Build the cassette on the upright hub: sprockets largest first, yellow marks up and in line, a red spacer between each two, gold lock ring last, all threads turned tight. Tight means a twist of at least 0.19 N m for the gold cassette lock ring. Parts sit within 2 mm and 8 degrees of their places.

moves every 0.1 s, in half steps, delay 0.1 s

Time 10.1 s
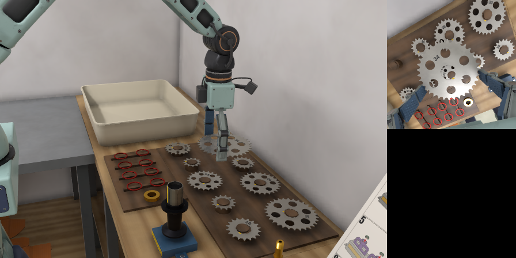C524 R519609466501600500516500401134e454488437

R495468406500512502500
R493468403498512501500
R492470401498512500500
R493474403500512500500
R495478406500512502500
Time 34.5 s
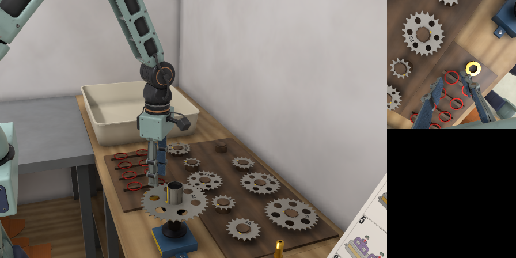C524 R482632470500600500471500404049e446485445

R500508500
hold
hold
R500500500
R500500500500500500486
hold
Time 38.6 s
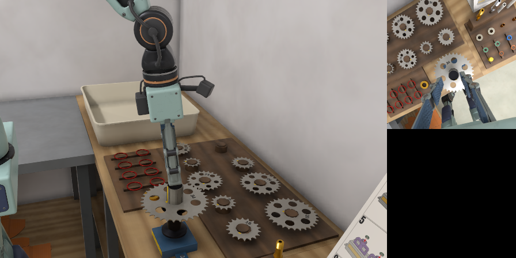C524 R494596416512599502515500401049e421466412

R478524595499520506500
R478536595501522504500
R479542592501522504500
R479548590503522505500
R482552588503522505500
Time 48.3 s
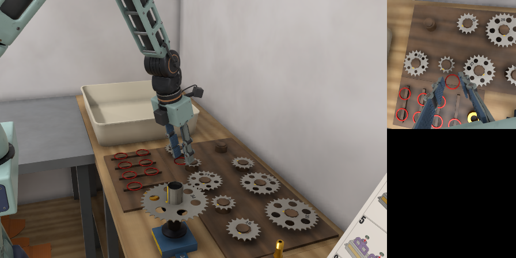C524 R498622483519596518569499428040e450482432

R497450415502508499500
R497454413503508497500
R498458411503508497500
R496460410502508499500
R496462408502506499500
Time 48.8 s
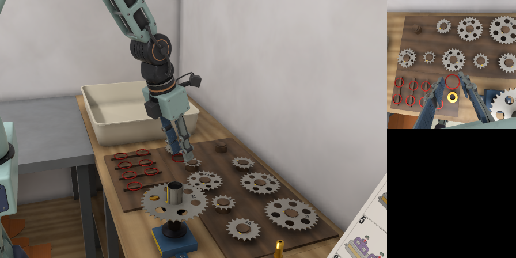C524 R497608459524595520564500423040e437471413

R498466409501506496500
R497468406501508496500
R497472406503508497500
R497476406503508497500
R498486409503508497500e461494482
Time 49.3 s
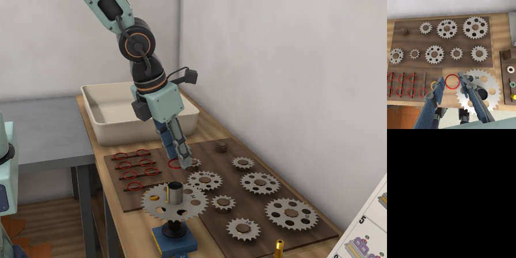C524 R496598434529594520559500419040e421466399

R496496410501506496500e472498481
R498508435500504498500
R498516467500504500500
R501514488
R500504498
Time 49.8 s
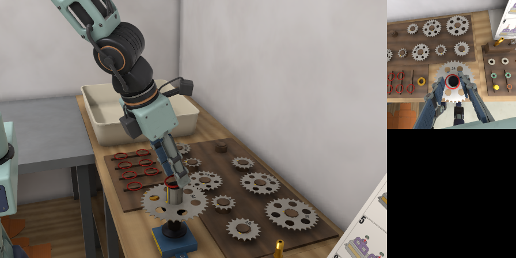C524 R495597415532592521555500416040e416466392

hold
hold
R500504500
R500508500
R502506500500500498500
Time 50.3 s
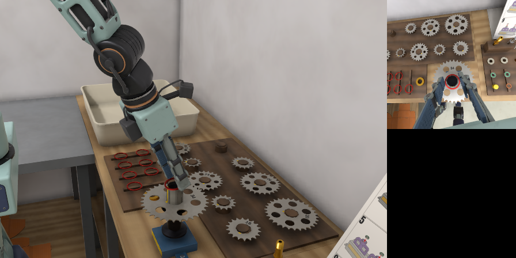C524 R496599415532592520554500416040e417466392

hold
R501500502
R503502503
R504504501497500503500
R502504500497500505500
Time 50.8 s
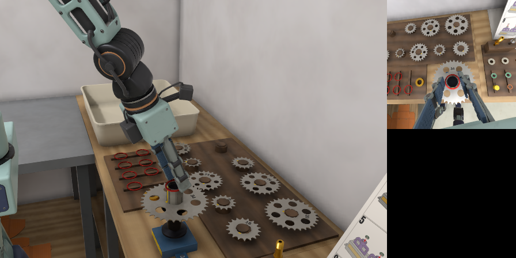C524 R496600415533592520554499416040e418467391

R502510500494500509500
R502516500491500512500
R502528500493500511500
R502534500494502507500
R500528500
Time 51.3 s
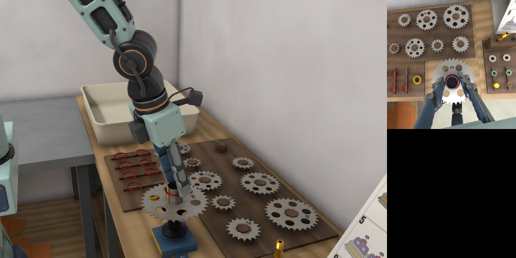C524 R496604415524596515554500416040e425468394

R500516500
hold
hold
hold
R500500500500498500540
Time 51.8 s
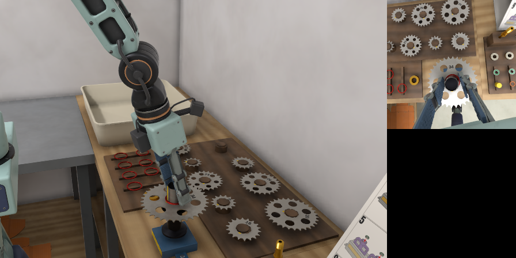C524 R496608415523596514554499416040e429469395

R500500500500498500540
R500500498500500500540
R500500500500500500540
R500500500500500500540
R500500500500500500540
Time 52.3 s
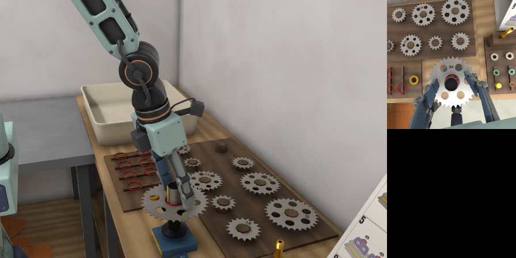C524 R496608415523596514554499416080e429470395

R500500500500500500540
R500500500500500500532
hold
hold
R498498500
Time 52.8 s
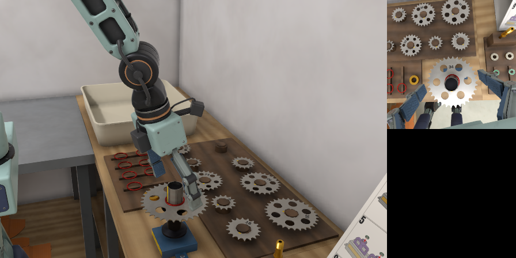C524 R496608415523596514554499416133e429470395

R498492500
R498484500
R498480500
R502466500500502502500
R508442502500504502500
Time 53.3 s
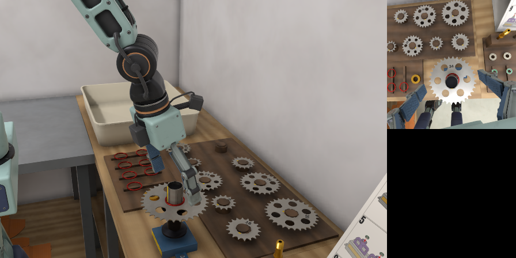C524 R496604415523596514554499416133e426468395

R531446508499510504500
R563480518499518506500
R589512524496522507500
R591530525496522509500
R589534524496524507500
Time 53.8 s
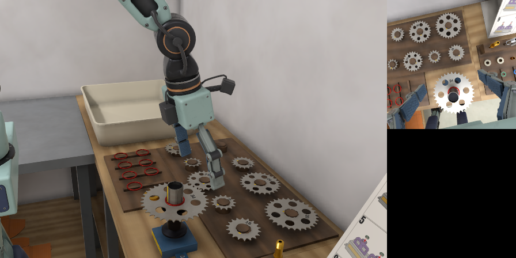C524 R511598419520598508541500409133e430469399

R587538522498524508500
R585542524498524508500
R585544524499524506500
R585546524499524506500
R583548523498524508500
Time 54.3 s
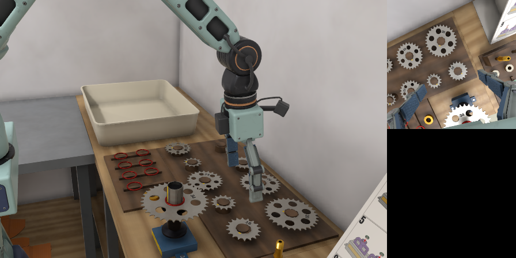C524 R533608425512599503522500402133e456485403

R581550523499522506500
R579550522499522506500
R579552522500524506500
R577556522502524507500
R564554516500520506500
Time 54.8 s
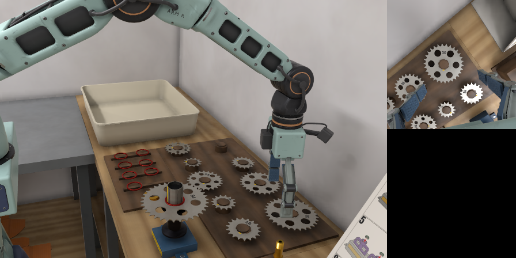C524 R557623432503600500497500400133e477510412

R543546511501514504500
R521528507500508500500
R508510502
hold
hold
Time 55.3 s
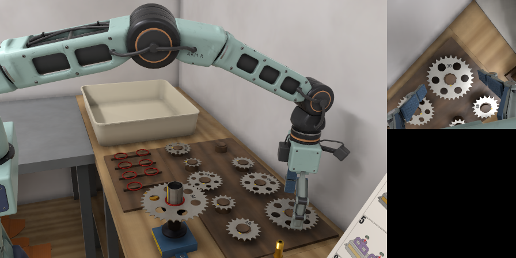C524 R565632434500600500487500401133e485530417

hold
hold
R502500499
hold
hold
hold
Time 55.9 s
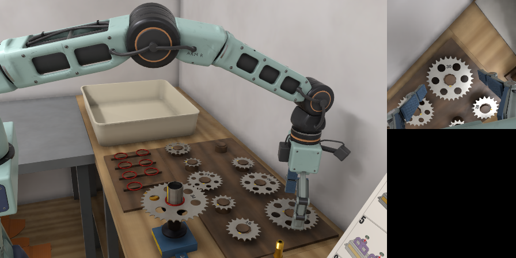C524 R565632434500600500487500401133e485529417

R499510504
R500520508502500500500
R500520506
R500512502
hold
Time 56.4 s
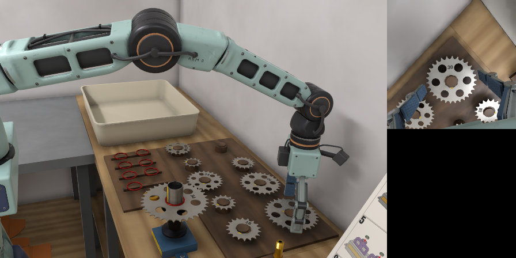C524 R565635435500600500487500401133e485532417

R500502500
hold
hold
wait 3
R498500501
hold
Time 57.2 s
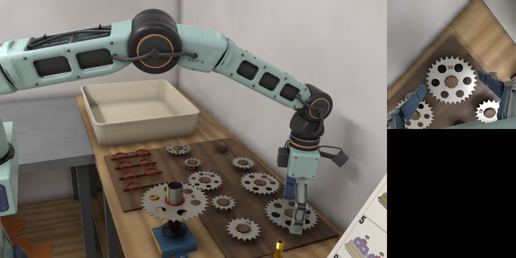C524 R565636435500600500487500401133e485532417

hold
hold
R500500500500500500485
hold
hold
hold
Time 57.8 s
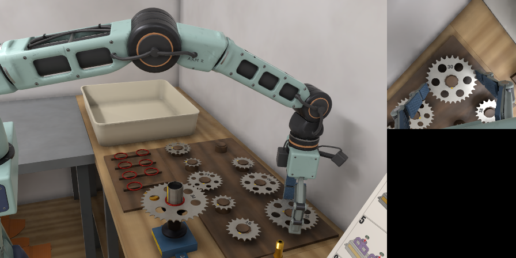C524 R565635435500600500487500401124e485532417

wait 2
R500496500500500500493
R500486500500500500504
R493464496500496498500
R477440492499488498500e480430481
R458424487499480498500
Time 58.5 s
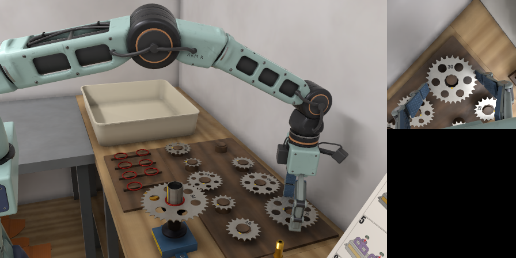C524 R564632435501600501489501401122e484528417

R440424483500478498500
R429434480500478498500
R421440478500478498500
R419446477500478498500
R418450475500478498500
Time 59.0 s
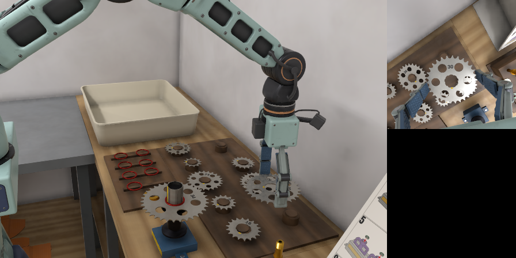C524 R548613430505600501509500400122e470499409

R416454475500478498500
R414458474500478500500
R412462474500478500500
R410468473502478499500
R408474473502478499500
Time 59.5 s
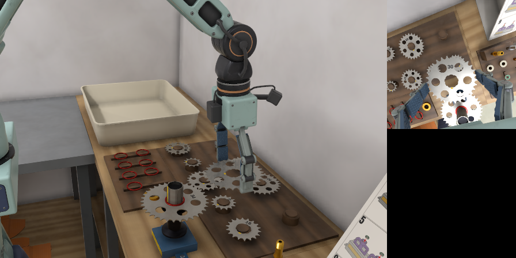C524 R524601423508600503530500405122e449479402

R406480472500478498500
R410494473500480500500
R416514475502480500500
R438526482502482500500e470492486
R468530490502488500500
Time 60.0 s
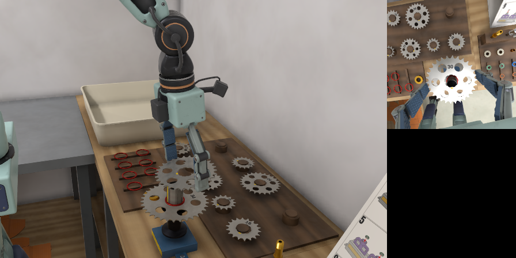C524 R501597416510599506547500412122e428468400

R490522498
R498510500
hold
hold
hold
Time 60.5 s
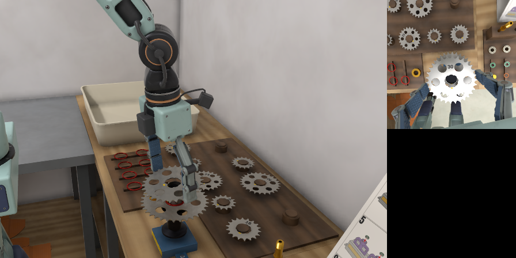C524 R494603414510599508554501416122e428469398

R504504501500498500500
R505508503
R505506503
hold
R504500501
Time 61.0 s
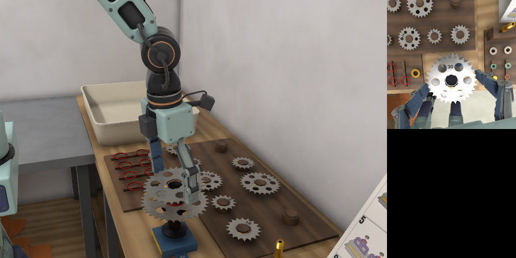C524 R495604415509599508555501416122e430469398

R503502503498500500500
R503504503497500503500
R501504502495500505500
R500510500494500509500
R498516500493500511500
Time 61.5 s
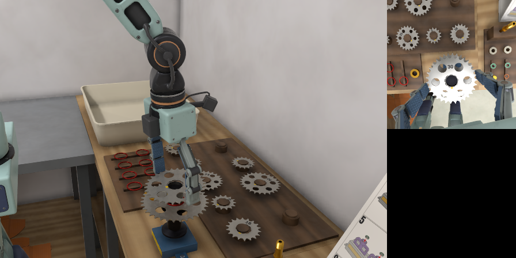C524 R496605415507600505554500416122e432470398

R498526500496500509500
R498534500496500507500
R500528500
R500514500
R498504500
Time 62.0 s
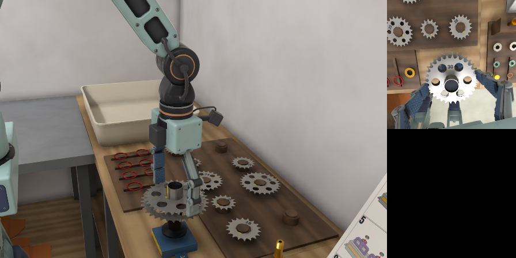C524 R495612415499600501555501416122e441474399

hold
hold
R500500500500500500510
R500500500500500500508
hold
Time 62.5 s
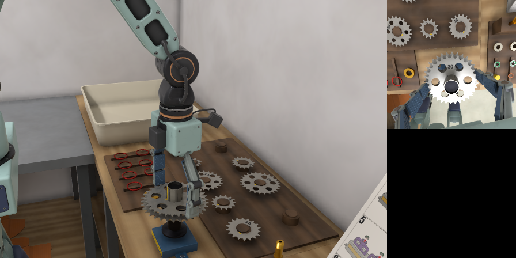C524 R495612415500600501554501416125e441474399

hold
R500498500
R500488500
R500476500
R498450501
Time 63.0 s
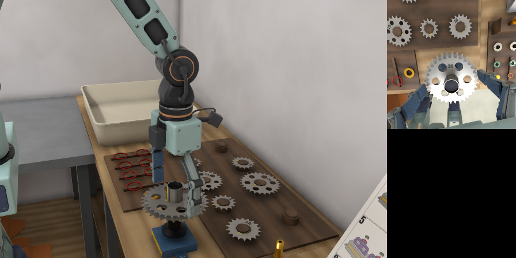C524 R495611415500600501554501416130e440474399

R494430507500498500500
R478440538500490500500
R460464568500484502500
R450492584500482502500
R449512586500480500500
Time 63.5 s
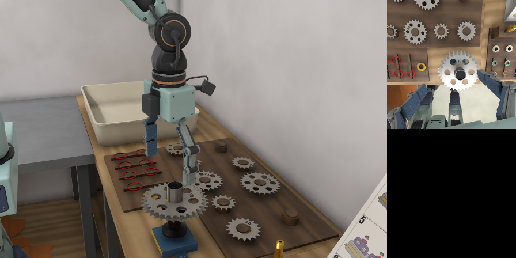C524 R492598420501600501558500419130e428468404

R452524583500482500500
R452532585500482502500
R452540583502482500500
R455546579502482500500
R459554572502482500500
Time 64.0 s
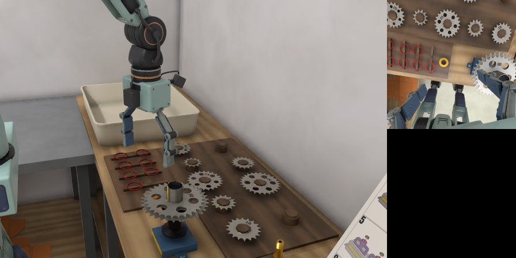C524 R477604446500600500573500432130e430468411

R462566569502480500500
R469576556500482500500
R475580543500484500500
R485568525502486499500
R496544509502490499500
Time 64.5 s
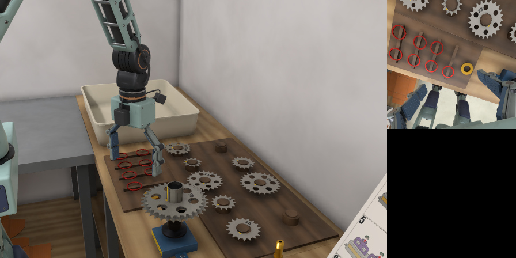C524 R468621462500600499583500444130e445477425

R498520501
R500506500
hold
hold
R500502500500500500460
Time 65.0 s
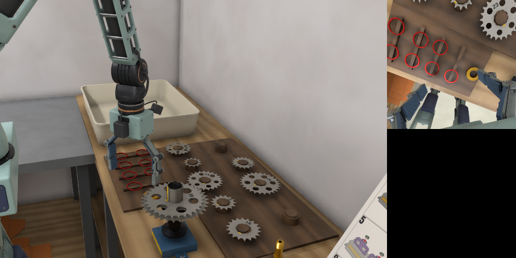C524 R466630464500600500586500449130e448481430

R500504500500500500460
R502506500500500500460
R502506500500500500460
R500504500500500500460
R500504502500500500460
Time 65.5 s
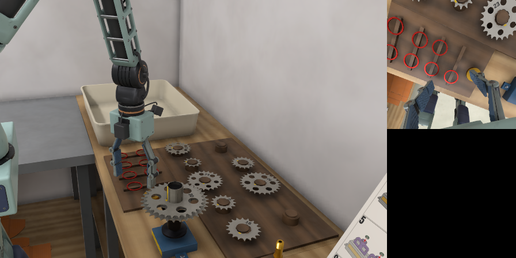C524 R467631465500600500586500449091e449481430

R500506502500500500472
R500506500
R500510500
R500514500
hold
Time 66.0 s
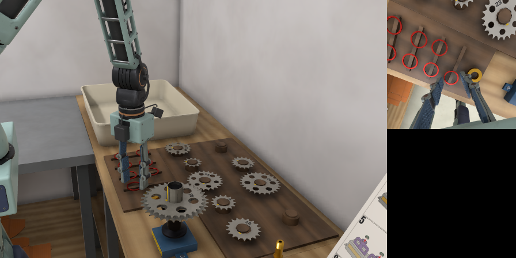C524 R467633465500600500586500449049e450482432

R500502500
hold
hold
R500500500500500500486
hold
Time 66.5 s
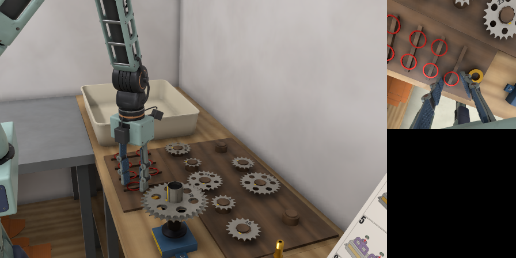C524 R467634465500600500586500449049e451483433

hold
hold
R500498500
R500490500e501496488
R501478496500502500500
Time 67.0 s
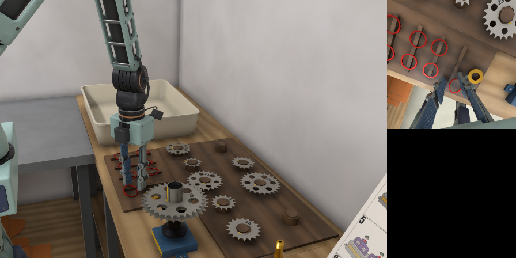C524 R467634465500600500586500449035e450483432

R508458484502508499500
R516440469502512499500
R524430454502516499500
R531430444504518499500
R534436438504516499500
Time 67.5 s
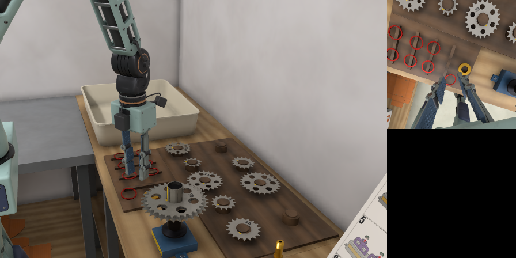C524 R470621459502600502582499442035e443475420

R535440435502516499500
R538442433503518497500
R540444430503518497500
R539450429502516499500
R541454428502516499500
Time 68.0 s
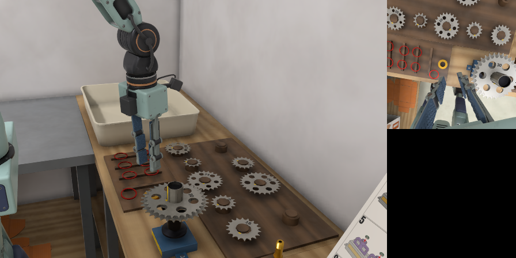C524 R480604440505600505571500430035e427467407

R542458424501518496500
R542464422501518496500
R541488428503516497500
R539508436501514496500
R525522457500512498500
